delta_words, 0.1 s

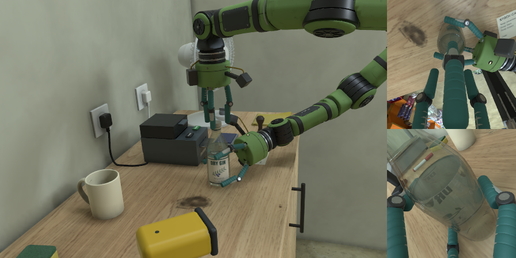R 24 398 789, -85 17 -49, -50 0 86, 81. L 34 275 808, 0 100 0, 30 0 95, 47. Camera 454, -3 34 94, 100 8 0

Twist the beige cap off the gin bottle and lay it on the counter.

R right 0 tipaway 0 close 19 L down 1 close 33
